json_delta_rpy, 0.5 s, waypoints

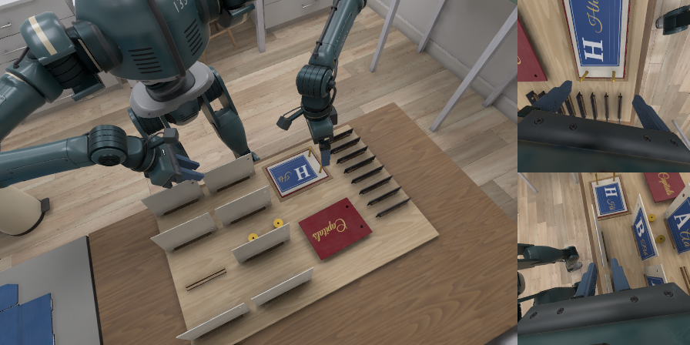R 360 -107 132, 15 55 -82, 98 -18 6, 26. L 461 205 79, 15 7 -99, -89 45 -10, 110. Base. Camera 750 -141 700, -45 23 -86, 58 81 -8

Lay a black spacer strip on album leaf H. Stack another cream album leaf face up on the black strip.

{"right": {"position": {"x": -0.1, "y": -0.1, "z": 0.1}}, "left": {"position": {"x": -25.5, "y": 70.1, "z": -1.6}, "rotation": {"roll": 18.7, "pitch": -13.1, "yaw": -42.1}}, "base": {"forward": -0.1, "left": 0.1, "turn_left": 0.0}}
